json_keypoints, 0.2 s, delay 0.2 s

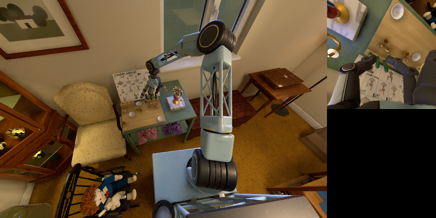R 741 179 975, -5 3 -100, -60 80 5, 24, tips 0 -25 176, 30 123 158, 0 22 178, -30 124 157. Base. Head -7 54. Camera 12 194 1740, 58 -7 -81, -13 -99 0
{"arm": {"points": [746.8, 176.1, 1095.2, 753.9, 161.9, 974.2, 727.6, 197.0, 976.5], "thumb": [0.0, -24.8, 175.6], "index": [30.3, 123.1, 158.5], "middle": [0.0, 22.5, 177.6], "ring": [-30.3, 124.4, 156.7]}, "base": [0.0, 0.0, 0.000], "head": [-0.128, 0.951]}

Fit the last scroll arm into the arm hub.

{"arm": {"points": [742.7, 211.1, 1060.7, 758.4, 206.2, 939.8, 715.9, 217.8, 941.9], "thumb": [0.0, -24.9, 175.5], "index": [30.3, 124.8, 157.4], "middle": [0.0, 22.5, 177.5], "ring": [-30.3, 124.2, 157.1]}}
